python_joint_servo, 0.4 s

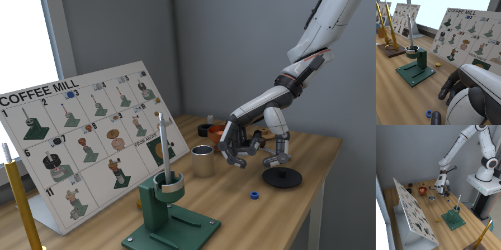R joints 19 27 123 -95 -58 99, 511 50 837, -25 42 -87, 86 51 0, 17, tips 24 39 154, 24 93 156, 9 62 105, -14 57 94, -31 56 84. Torso joints 507. Base. Camera 230 577 1168, 62 -70 -35, -77 -64 -8
arm.servo_j([0.334, 0.480, 2.147, -1.663, -1.009, 1.720])
arm.gripper.move(0.017)
arm.move_thumb(0.024, 0.039, 0.154)
arm.move_index(0.024, 0.093, 0.156)
arm.move_middle(0.009, 0.062, 0.105)
arm.move_ring(-0.014, 0.057, 0.094)
arm.move_little(-0.031, 0.056, 0.084)
torso.move(0.507)
base.move(0.000, 0.000, 0.000)

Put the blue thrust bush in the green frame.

arm.servo_j([0.326, 0.486, 2.157, -1.647, -0.997, 1.698])
arm.move_ring(-0.014, 0.057, 0.093)
arm.move_little(-0.030, 0.055, 0.084)
